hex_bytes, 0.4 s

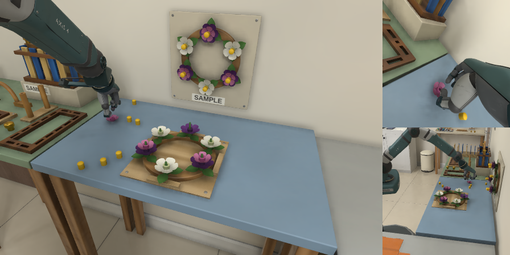R -257 382 699, 0 100 0, 7 0 100, 9, tips 18 30 106, 18 64 108, 6 44 74. Base. Camera 407, 1 52 85, 100 -2 0

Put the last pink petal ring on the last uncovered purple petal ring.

7FB7FB8FB800800800E7B800800800800800800800800800800800800
